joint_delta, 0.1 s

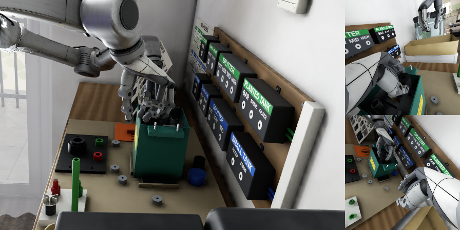R joints 132 86 -119 124 107 -46 21, 572 -270 315, -7 -4 -100, 82 57 -8, 22, tips 15 32 134, 26 70 135, 7 70 135, -11 44 71. L joints 58 37 -38 108 75 -61 24, 642 -29 212, -13 -43 -90, -63 74 -26, 30, tips 15 -27 134, 26 -73 135, 6 -72 135, -11 -47 60. Torso joints 656. Base. Camera 516 -941 623, 18 90 -40, 98 -13 14

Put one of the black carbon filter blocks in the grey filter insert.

R500500500500500500500499t500500500m500499500r500500500 L480495490494492514479485t499485496i499508498m500507497r500501500 B500500500
